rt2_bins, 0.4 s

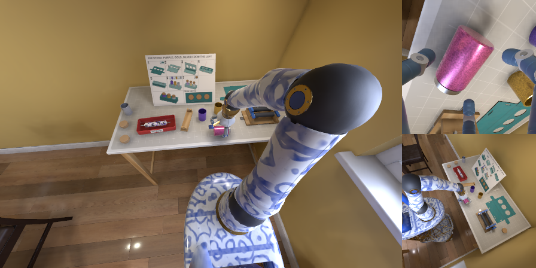R 461 -10 65, 28 1 -96, 96 1 28, 92, tips 0 -54 147, 46 27 147, -47 27 146. Base. Camera 12 145 643, 58 -5 -82, -9 -100 0

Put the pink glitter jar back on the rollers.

0 133 128 110 128 128 127 90 128 128 128 128 128 128 128 128 128 128 128 128
